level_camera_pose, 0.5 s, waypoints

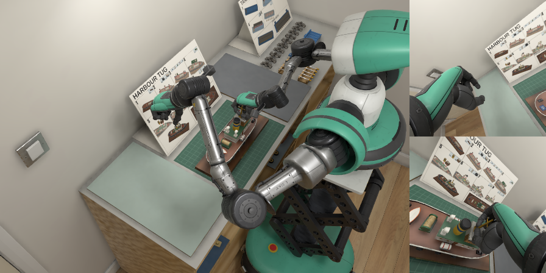R 140 1019 947, -13 99 9, -74 -16 65, 0, tips 17 35 106, 19 52 108, 7 45 66, -10 42 58, -22 41 53. L -104 790 719, 1 100 0, 84 -1 -54, 9, tips 15 -30 124, 15 -64 125, 6 -43 74, -10 -40 66, -22 -39 59. Base. Camera 1155, 0 77 64, 100 0 0
R535755487487599509426484565000t500500500i500500500m500500500r500500500l500500500 L474697430501600500584499446009t500500500i500500500m500500500r500500500l500500500 B500500500

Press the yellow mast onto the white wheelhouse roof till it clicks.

Rt502507497i501492495m500500498r500501498l500501498 L474698430501600500584499446009r500500499
